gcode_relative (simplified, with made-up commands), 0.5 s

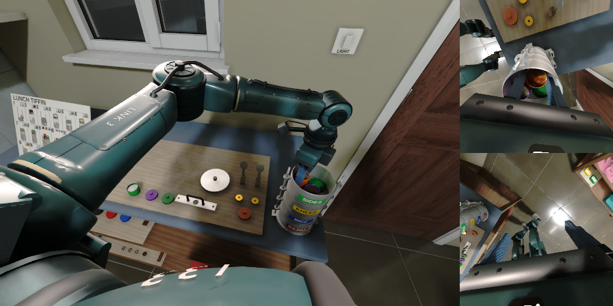R 281 -381 380, 0 1 -100, -48 -88 -1, 110. L 500 -27 213, 0 0 -100, 95 -32 0, 41. Base. Head 23 43. Camera 106 32 614, 67 29 -68, 39 -92 0

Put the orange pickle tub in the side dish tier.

T2 G91 G1 X0.0 Y-0.1 Z-7.3 A0.0 B0.0 C0.0 S56.1
